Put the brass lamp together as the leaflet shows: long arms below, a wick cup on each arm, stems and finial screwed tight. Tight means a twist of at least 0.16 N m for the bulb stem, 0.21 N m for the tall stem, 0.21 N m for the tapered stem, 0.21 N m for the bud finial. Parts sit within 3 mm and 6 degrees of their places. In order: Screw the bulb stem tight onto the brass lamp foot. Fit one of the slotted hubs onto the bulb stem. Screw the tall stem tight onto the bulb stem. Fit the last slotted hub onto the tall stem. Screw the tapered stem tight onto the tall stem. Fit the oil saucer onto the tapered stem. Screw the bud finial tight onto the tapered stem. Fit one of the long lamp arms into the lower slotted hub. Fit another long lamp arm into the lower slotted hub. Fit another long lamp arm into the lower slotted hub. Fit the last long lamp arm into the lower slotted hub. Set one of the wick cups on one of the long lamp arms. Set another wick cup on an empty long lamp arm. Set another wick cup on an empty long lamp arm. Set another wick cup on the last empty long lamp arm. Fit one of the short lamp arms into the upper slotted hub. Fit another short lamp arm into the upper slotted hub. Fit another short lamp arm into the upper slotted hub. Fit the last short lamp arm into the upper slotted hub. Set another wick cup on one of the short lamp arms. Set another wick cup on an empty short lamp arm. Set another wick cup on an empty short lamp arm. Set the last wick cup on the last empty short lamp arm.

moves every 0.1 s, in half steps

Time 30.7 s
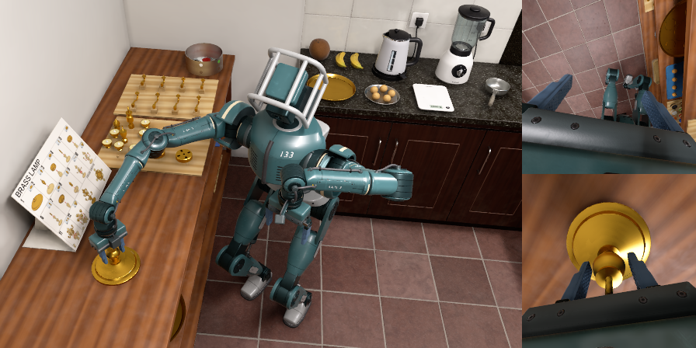C543 R392843501500600500559500581057e422775569 L533779479499600499418500557110e606738490

R500500500498386499500
R500500500500388500500
R500500500500388500500
R500500500500386500500
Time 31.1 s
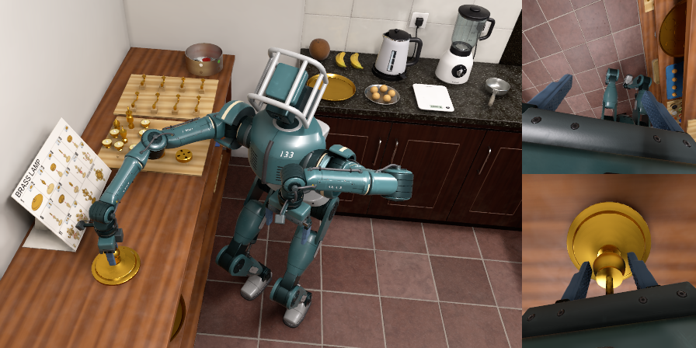C543 R392843501500600500479500598057e422776569 L533779479499600499418500557110e606738490

R500502500499386502500e497500500
R500500500498386499500
R500498500498386499500
R500500500500386500500
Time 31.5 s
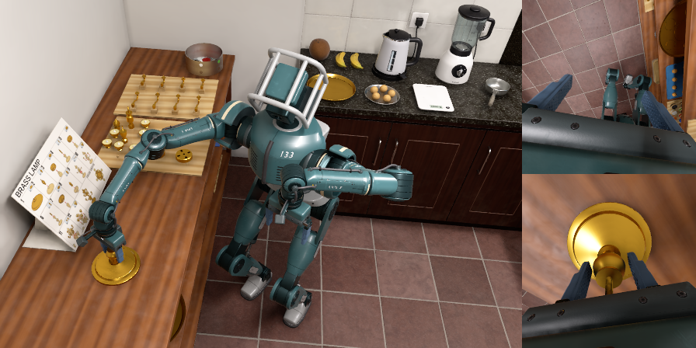C543 R392843501500600500413500549057e421777570 L533779479499600499418500557110e606738490

R500500500500384500500
R500500500500386500500
R500500500500386500500
R500502500500386500500
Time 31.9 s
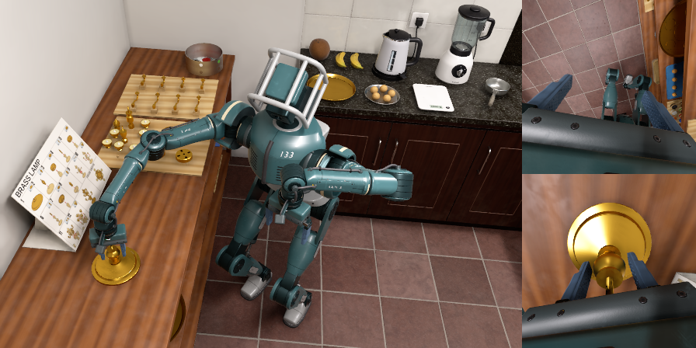C543 R392843501500600500406500467057e421778570 L533779479499600499418500557110e606738490

R500500500498386499500
R500500500498386499500e499498502
R500500500500386500500
R500498500500388500500
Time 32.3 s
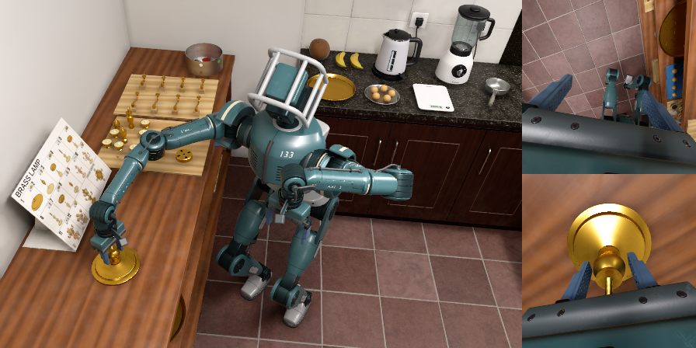C543 R392843501500600500463500407057e421778570 L533779479499600499418500557110e606737490

R500500500500388500500
R498500499500394500483
R500500500500432500500
hold
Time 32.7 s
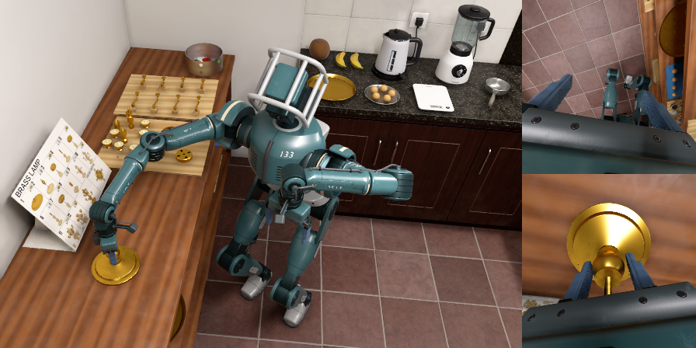C543 R392843501500600500531500405047e421779570 L533779479499600499418500557110e606737490

R500500500500496500500
hold
hold
R500500500500508500500
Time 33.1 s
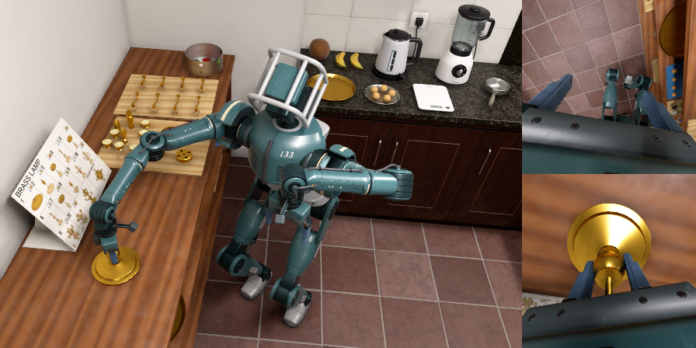C543 R392843501500600500533500406045e420779570 L533779479499600499418500557110e606737490

R500500500500548500500
R500500500500590500500
R500500500500610500500
R500500500500614500500
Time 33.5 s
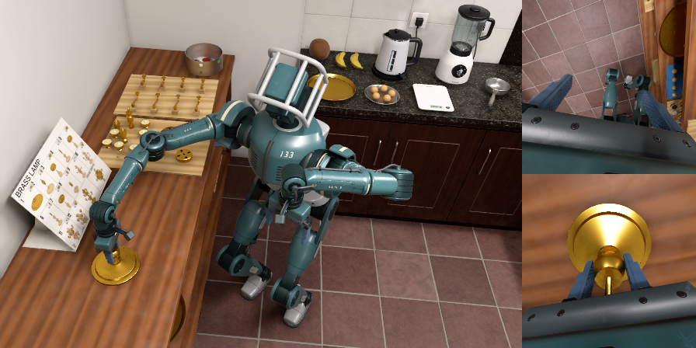C543 R392843501500600500479500402045e420779570 L533779479499600499418500557110e606737490

R500500500500614500500e501492498
R500500500500614500500
R500500500500614500500
R500500500500614500500
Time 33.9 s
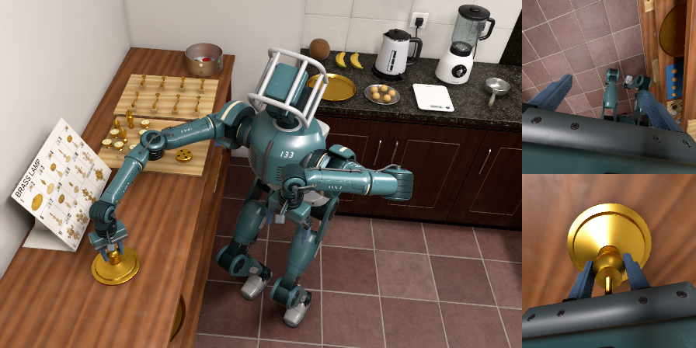C543 R392843501500600500413500451045e421778570 L533779479499600499418500557110e606738490

R500500500500614500500
R500502500500614500500
R500502500501614498500
R502502501501614498500e504490495
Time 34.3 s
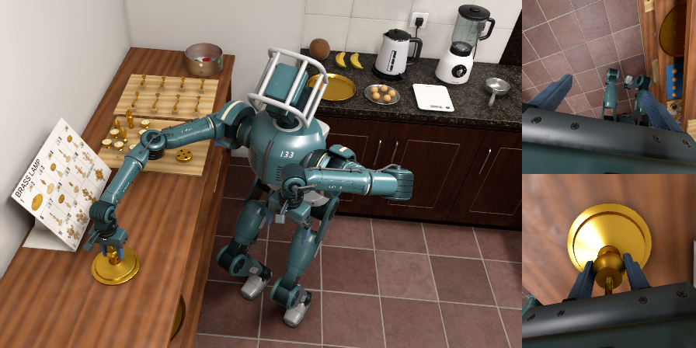C543 R392843501500600500406500533045e421778570 L533779479499600499418500557110e606738490

R502502501500614500500
R502502501502614501500
R502502501503614500500
R502502501501614498500
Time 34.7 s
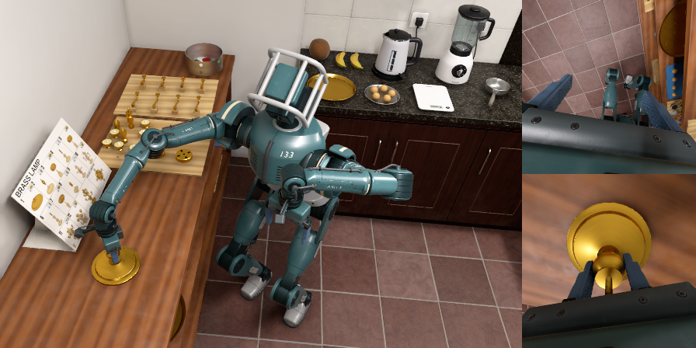C543 R392843501500600500462500592044e421776569 L533779479499600499418500557110e606738490

R500500500500614500500
R500500500500616500500
R500500500500618500500
R500500500500616500500
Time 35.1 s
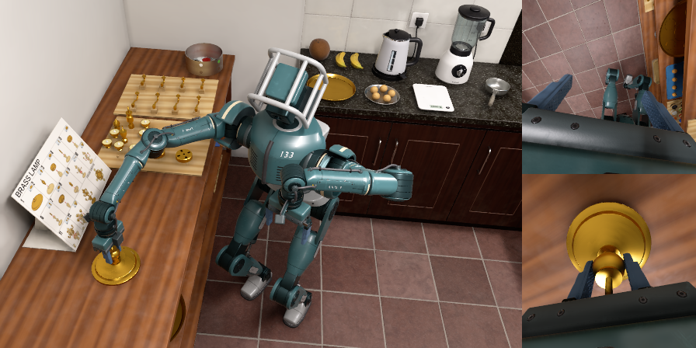C543 R392843501500600500543500590045e422775569 L533779479499600499418500557110e606738490

R499502502500616500500
R500502500498618499500
R499500502500618500500
R499500502500608500500e504488495
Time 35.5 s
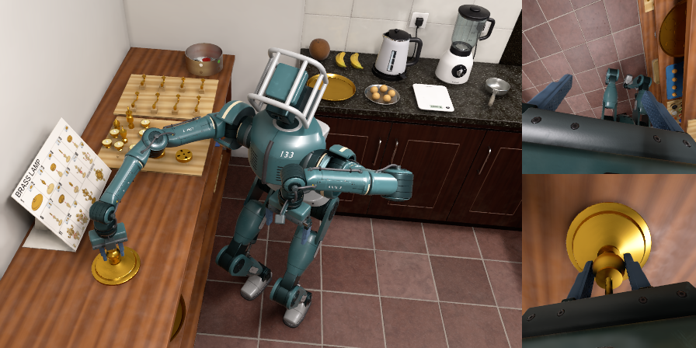C543 R392843501500600500596500528045e422774569 L533779479499600499418500557110e606738490

R500500500500570500500
R501500498500528500500
hold
hold
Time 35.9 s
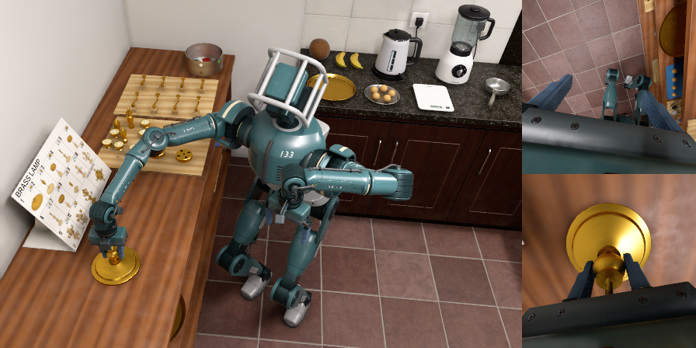C543 R392844501500600500600500498045e423773568 L533779479499600499418500557110e606737490

R501500498500502500522
hold
hold
hold
